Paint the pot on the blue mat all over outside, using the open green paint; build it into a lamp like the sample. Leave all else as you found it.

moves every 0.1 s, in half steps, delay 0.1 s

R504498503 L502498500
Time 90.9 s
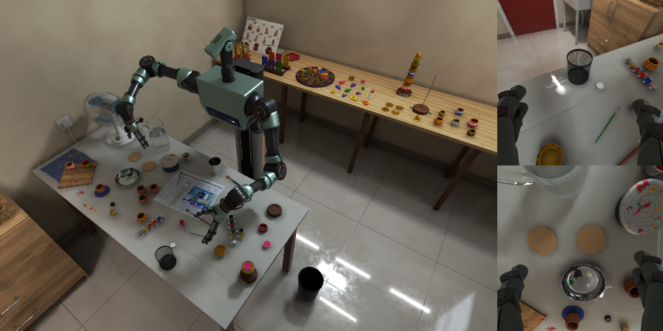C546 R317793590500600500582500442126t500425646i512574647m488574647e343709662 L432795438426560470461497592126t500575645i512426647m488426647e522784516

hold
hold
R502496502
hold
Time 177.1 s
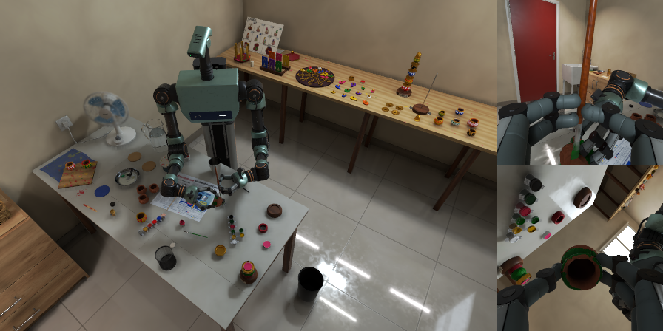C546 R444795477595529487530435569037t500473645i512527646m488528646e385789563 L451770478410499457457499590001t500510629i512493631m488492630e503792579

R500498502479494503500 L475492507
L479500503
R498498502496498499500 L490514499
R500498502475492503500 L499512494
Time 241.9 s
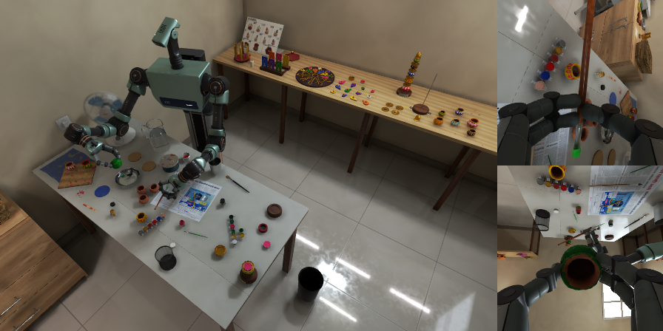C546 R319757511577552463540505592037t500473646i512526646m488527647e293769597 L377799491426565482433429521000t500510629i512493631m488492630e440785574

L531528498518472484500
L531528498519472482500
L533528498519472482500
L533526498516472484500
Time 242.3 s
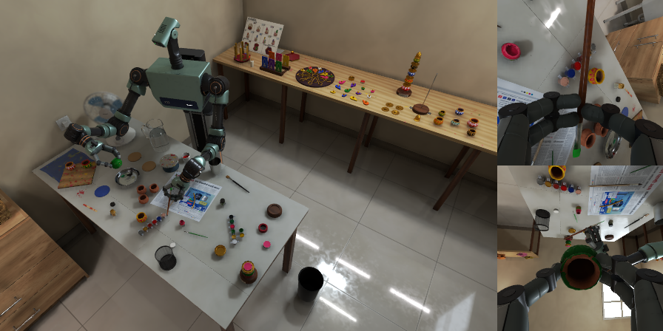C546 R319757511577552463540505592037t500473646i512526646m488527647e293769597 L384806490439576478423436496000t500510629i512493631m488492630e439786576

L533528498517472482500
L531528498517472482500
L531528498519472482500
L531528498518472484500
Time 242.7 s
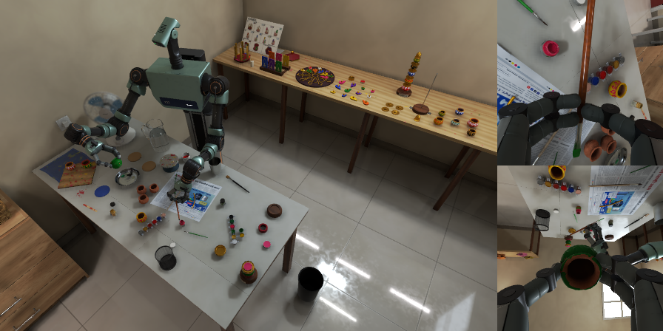C546 R319757511577552463540505592037t500473646i512526646m488527647e293769597 L391812489454585476419448472000t500510629i512493631m488492630e437786576

L531528498516472484500
L531528496517472482500
L531528496519472482500
L531528496518472484500
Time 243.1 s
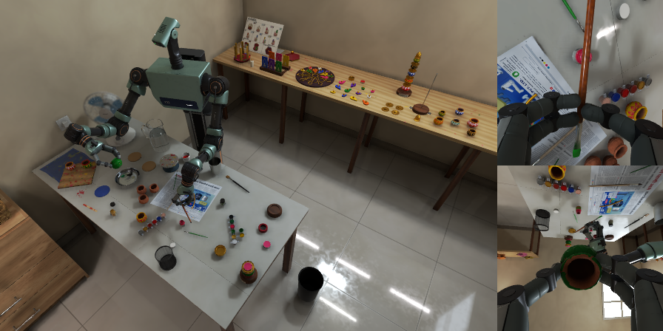C546 R319757511577552463540505592037t500473646i512526646m488527647e293769597 L397818488467592479421461452000t500510629i512493631m488492630e435785575

L533528498516472484500
L533528496517472482500
L531530496517472482500
L531528496516472484500
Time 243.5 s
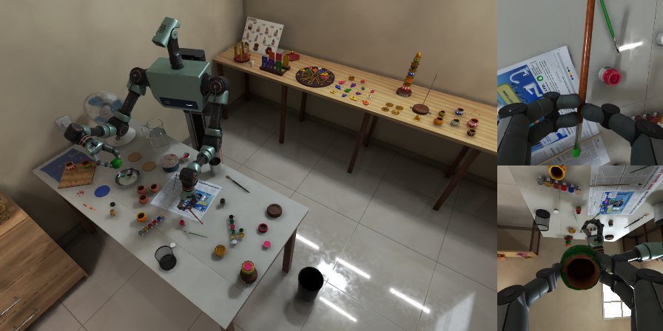C546 R319757511577552463540505592037t500473646i512526646m488527647e293769597 L405826487485598488431481430000t500510629i512493631m488492630e434782571

L531526498516474484500
L529524498516476486500
L520518499512482489500
L514510500507488493500
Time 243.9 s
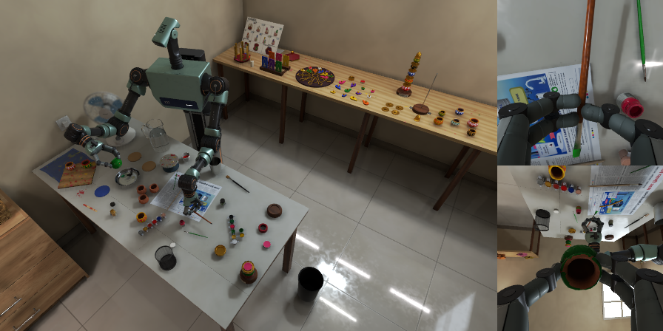C546 R319757511577552463540505592037t500473646i512526646m488527647e293769597 L411832486497600498444497417000t500510629i512493631m488492630e434778565

L508504501
hold
L500498502
L500498502500500500500
hold
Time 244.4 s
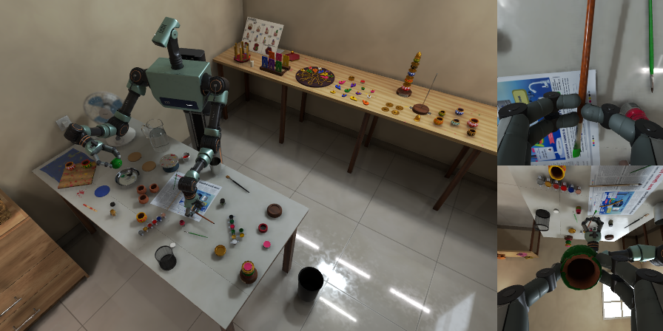C546 R319757511577552463540505592037t500473646i512526646m488527647e293769598 L412833486500600500447500415000t500510629i512493631m488492630e434777563

hold
L500504502
L500512502
L502528502
L502538500
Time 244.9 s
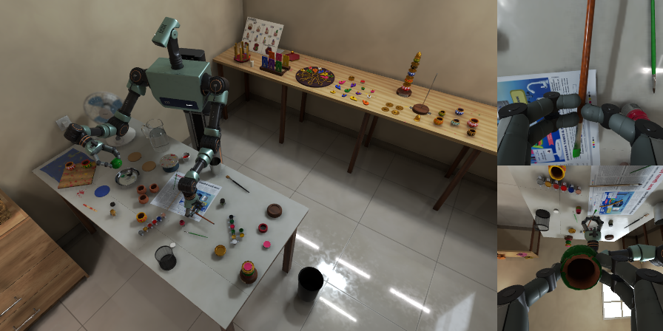C546 R319757511577552463540505592037t500473646i512526646m488527647e293769598 L412834486500600500447500415000t500510629i512493631m488492630e433777563

L502534500
L502522502
L502512502
L502508502
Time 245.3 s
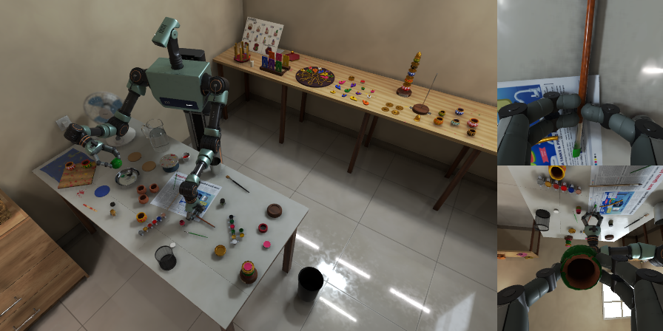C546 R319757511577553463540505592037t500473646i512526646m488527647e293769597 L412842486500600500447500415000t500510629i512493631m488492630e433776562

hold
Lt500483487i500517490m500513491
hold
hold
Lt500485489i500514491m500511492
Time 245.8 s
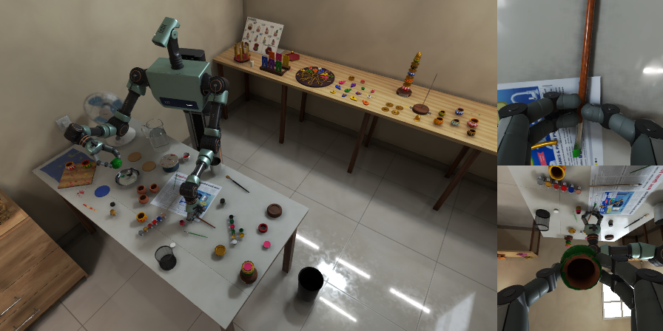C546 R319757511577552463540505592037t500473646i512526646m488527647e293769598 L412843486500600500447500415000t500510629i512493631m488492630e434776562

Lt500494495i500505496m500503496
Lt500505499i500493499m500493499
Lt500509501i500489500m500490501
Lt500510501i500488500m500490501
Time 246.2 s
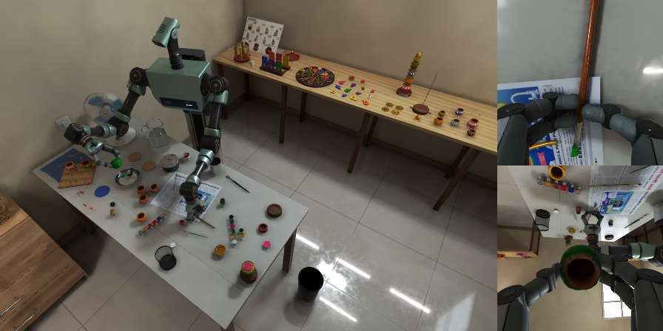C546 R319757511577552463540505592037t500473646i512526646m488527647e293769597 L412843486500600500447500415005t500512628i512490630m488489629e434776562

Li500492501
Lt500503500i500497500m500497500
hold
Li500501500m500501500
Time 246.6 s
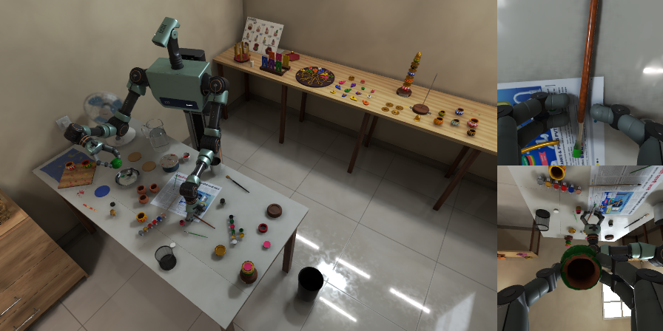C546 R319757511577552463540505592037t500473646i512526646m488527647e293769597 L412843486500600500447500415022t500520629i512481630m488481630e434776562

Lt500499500
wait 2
L502490502
L502480502
L504462503
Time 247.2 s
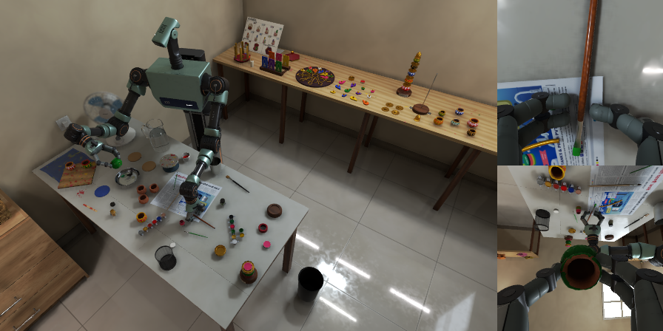C546 R319757511577552463540505592037t500473646i512526646m488527647e293769597 L412842486500600500447500415020t500519629i512482630m488482630e434776562

L508444501498500498500
L529442496493504491500
L560460490488508482500
L587476485483510476500
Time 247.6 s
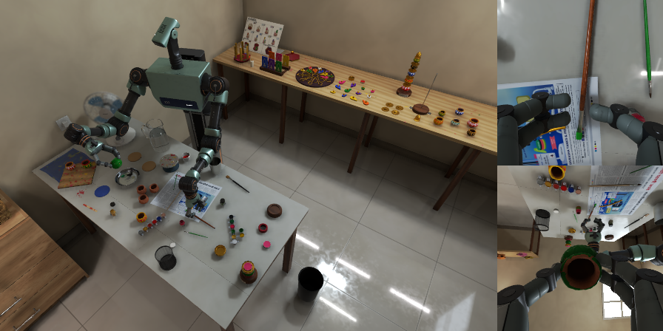C546 R319757511577552463540505592037t500473646i512526646m488527647e293769597 L414833485502600498446499416020t500519629i512482630m488482630e434777564

L597484483481512473500
L597486481481512473500
L600484479480512471500
L599486481480512471500
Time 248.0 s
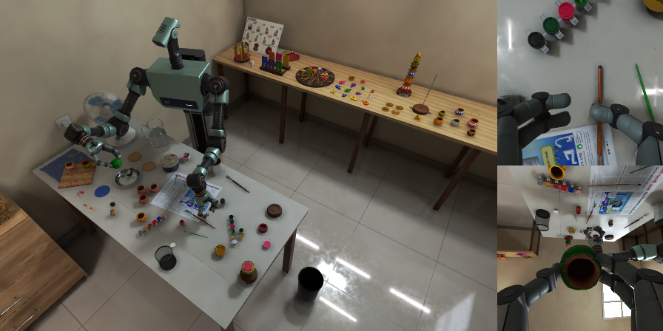C546 R319757511577552463540505592037t500473646i512526646m488527647e293769597 L437828480522596482438499421020t500519629i512482630m488482630e441781567

L597486483480512471500
L599486483480512471500
L599486481480512471500
L599486481480512471500
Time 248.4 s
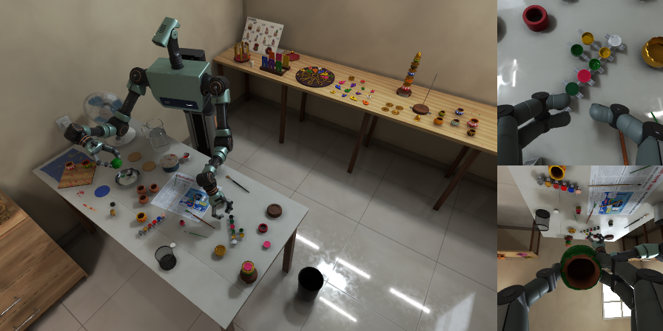C546 R319757511577552463540505592037t500473646i512526646m488527647e293769597 L458825475539585465431502427020t500519629i512482630m488482630e451785572

L599488481478512471500
L595488483479512473500
L591488484481510475500
L577488486483508478500
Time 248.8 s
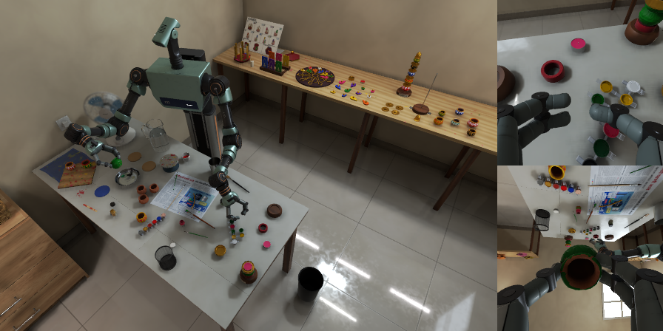C546 R319757511577552463540505592037t500473646i512526646m488527647e293769597 L477823471550572451426505432020t500519629i512482630m488482630e463786577

L552492491488506484500
L527494498493504491500
L510496499
hold
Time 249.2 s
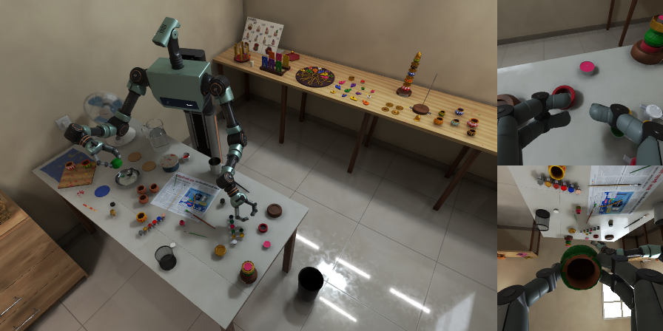C546 R319757511577553463540505592037t500473646i512526646m488527647e293769597 L489821468555560442424508436020t500519629i512482630m488482630e470785580

L500498502
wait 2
Lt500501501i500500501m500499501
Lt500507507i500494507m500493507
Lt500522515i500477515m500476515
Lt500540517i500457517m500457517
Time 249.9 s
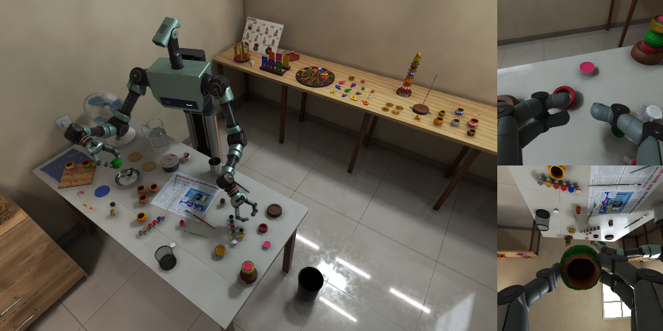C546 R319757511577553463540505592037t500473646i512526646m488527647e293769597 L489821468555560442424508436026t500522633i512479634m488479634e470785580

Lt500545511i500451510m500452510
Lt500532503m500465502
Lt500521498i500482498m500482498
Li500494498
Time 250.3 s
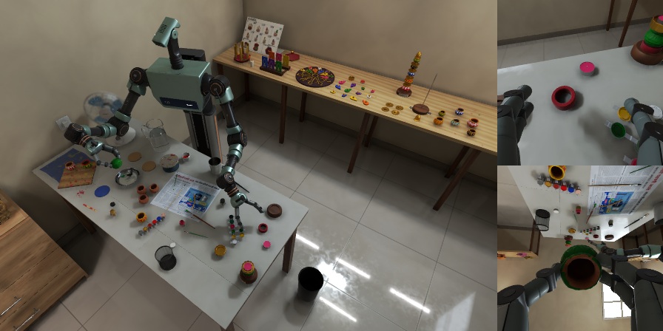C546 R319757511577553463540505592037t500473646i512526646m488527647e293769597 L489821468555560442424508436121t500568647i512429648m488430648e470785580

hold
L502498502t500496499i500503499m500503499
L512502500500498498500t500488500i500511500m500512500
L527506494503496496500i500511500
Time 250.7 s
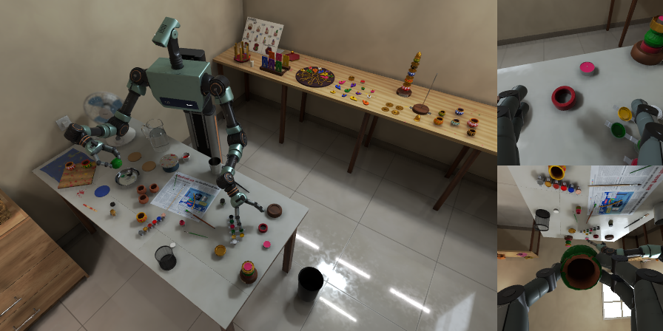C546 R319757511577553463540505592037t500473646i512526646m488527647e293769597 L489821468555560442424508435126t500572646i512429647m488429647e470785580

L548512488503494492500t500490500i500511500m500511500
L561518484504492488500t500493499i500510499m500510499
L554518487503494490500t500494499i500511499m500510499
L535508493503496494500t500495500i500511500m500511500
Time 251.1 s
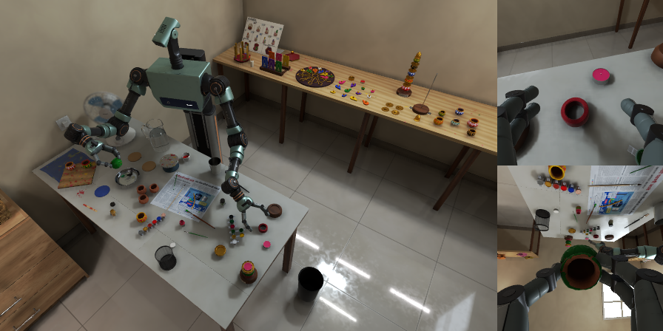C546 R319757511577553463540505592037t500473646i512526646m488527647e293769597 L500825464562558447428515432099t500559646i512443647m488443647e471783575

L518502498t500494500i500512500m500512500
Lt500493500i500511500m500511500
Lt500492500i500505500m500505500
Lt500492500i500504500m500504500
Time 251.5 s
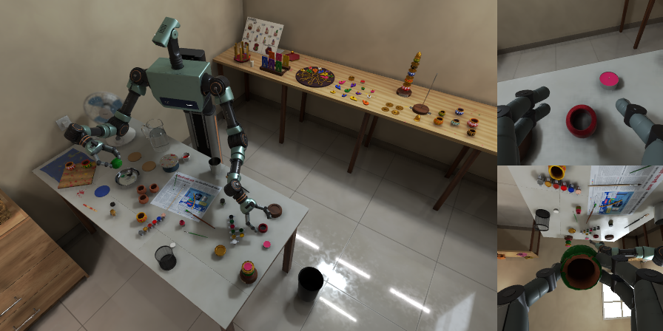C546 R319757511577553463540505592037t500473646i512526646m488527647e293769597 L504826464563557448429516431082t500553646i512455647m488455647e471781573

Lt500491500
Lt500499500i500505500m500505500
Lt500489500i500513499m500513499
Lt500497500i500501500m500501500
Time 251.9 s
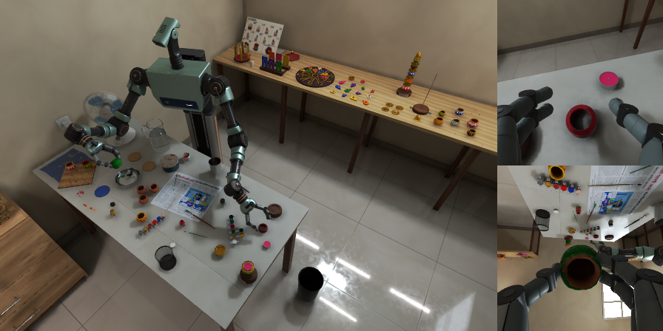C546 R319757511577553463540505592037t500473646i512526646m488527647e293769597 L504826464563557448429516431069t500545646i512460647m488459647e471781573

L500500502t500489499i500505500m500506500
L501516504t500502500i500494501m500494501
L501532504
L501542504i500495500m500495500
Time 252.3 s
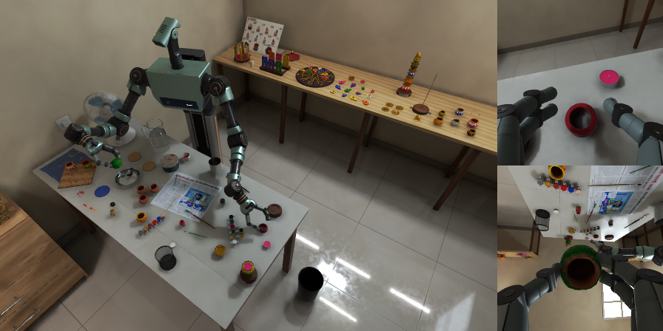C546 R319757511577553463540505592037t500473646i512526646m488527647e293769597 L504827464563557448429516431057t500538645i512464647m488464647e471781573

L500540502t500502500
L500530502
L500518502
hold
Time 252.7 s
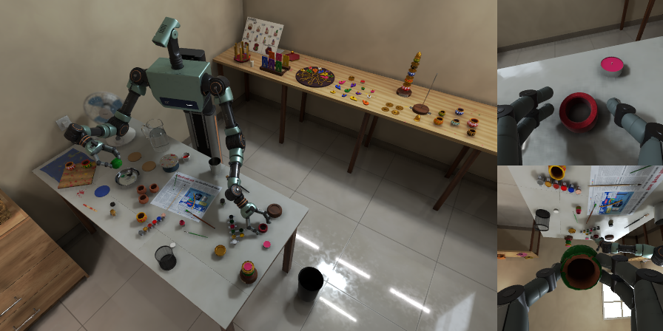C546 R319757511577553463540505592037t500473646i512526646m488527647e293769597 L504836464563557448429516431066t500542646i512459647m488459647e468781571

L500500502
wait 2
Lt500496500i500504500m500504500
Lt500488500i500512500m500512500
Lt500488500i500512500m500512500
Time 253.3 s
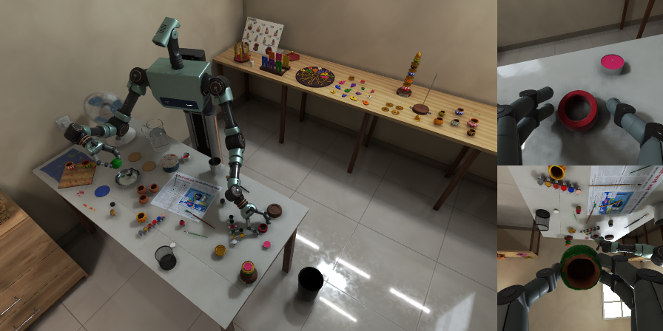C546 R319757511577553463540505592037t500473646i512526646m488527647e293769597 L504837464563557448429516431063t500540646i512460647m488461647e468781571

Lt500496500i500503500m500503500
Lt500495499i500504499m500504499
Lt500491498i500507499m500507499
Lt500485497i500512498m500512498
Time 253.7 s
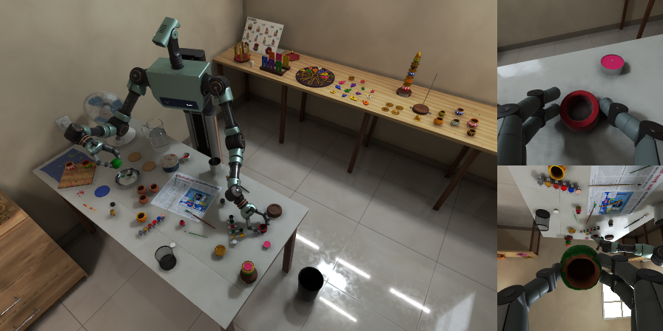C546 R319757511577553463540505592037t500473646i512526646m488527647e293769597 L504837464563557448429516431048t500533646i512468647m488468647e468781571

Lt500487497
Lt500488497i500508498m500515497
Lm500516497
Lt500491498i500501500m500514498
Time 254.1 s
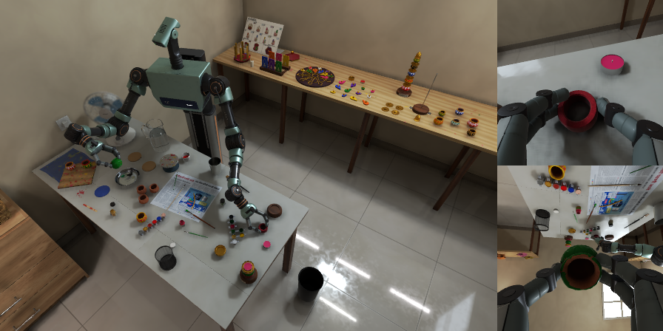C546 R319757511577553463540505592037t500473646i512526646m488527647e293769597 L504837464563557448429516431037t500528645i512480644m488468647e468781571

Lt500492498i500499501m500513498
Lt500494499i500497501m500512498
Lt500495499i500497501m500511498
Lt500496499i500497501m500510498
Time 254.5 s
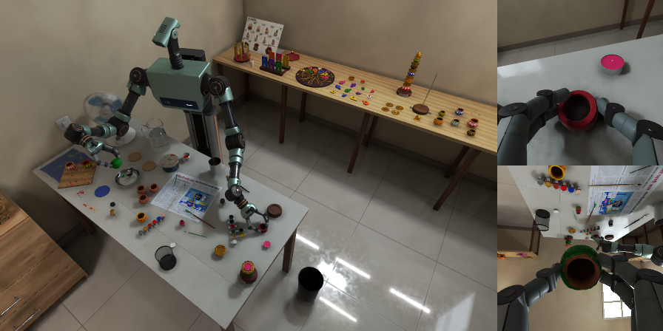C546 R319757511577553463540505592037t500473646i512526646m488527647e293769597 L504837464563557448429516431038t500528645i512479645m488468647e468781571

L499490504
L499480504t500496499i500498500m500509498
L502462502t500495499i500499500m500511498
L502448502t500493499i500501500
